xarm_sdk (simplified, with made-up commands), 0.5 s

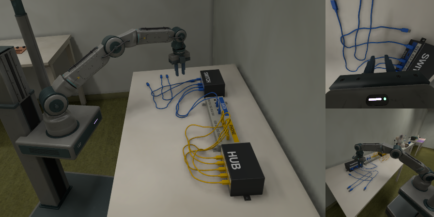R 591 439 119, 0 2 -100, 82 57 1, 28. Base. Camera 848 -990 816, -22 81 -54, 98 20 -8
arm.set_servo_cartesian([591.2, 438.9, 118.8, 179.6, -1.0, 124.6])
arm.set_gripper_position(214)
base.move(0.0, 0.0, 0.0)

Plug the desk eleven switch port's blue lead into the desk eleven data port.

arm.set_servo_cartesian([597.6, 469.0, 111.2, 179.2, -16.0, 91.2])
